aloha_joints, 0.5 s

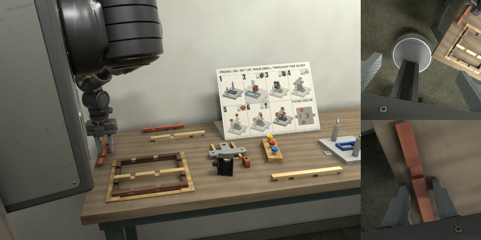R joints 77 15 -110 55 -64 3 -30, 612 -223 17, 0 0 -100, -31 -95 0, 34. L joints 143 -3 -116 92 -58 52 -173, 457 -5 480, 0 0 -100, 0 -100 0, 110. Torso joints 871. Base. Camera -330 -188 525, 85 -32 -41, -37 -93 -5
[2.493, -0.049, -2.022, 1.606, -1.016, 0.902, -3.011, 1.00, 1.349, 0.270, -1.923, 0.961, -1.110, 0.048, -0.519, 0.31, 0.871, 0.000, 0.000, 0.000]

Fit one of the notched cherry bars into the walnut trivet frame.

[2.492, -0.049, -2.023, 1.606, -1.016, 0.902, -3.011, 1.00, 1.348, 0.271, -1.923, 0.963, -1.110, 0.046, -0.518, 0.00, 0.871, 0.000, 0.000, 0.000]
